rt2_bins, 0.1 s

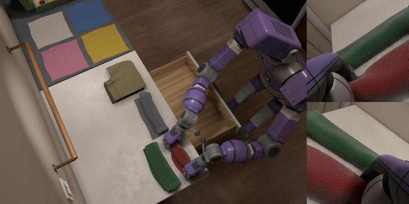R 623 38 821, -5 3 -100, 100 5 -5, 27, tips 16 25 124, 21 68 126, 4 66 126, -13 62 122. L 614 203 823, -5 -4 -100, -100 -5 5, 21, tips 15 -27 125, 21 -63 125, 4 -63 125, -13 -58 122. Base. Camera 955 455 2415, -20 -39 -90, -89 46 0

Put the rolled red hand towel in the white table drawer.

0 127 128 133 128 128 128 223 128 128 128 128 128 128 128 128 128 128 128 128 128 128 133 128 128 128 204 128 128 128 128 128 128 128 128 128 128 128 128 128 128 128
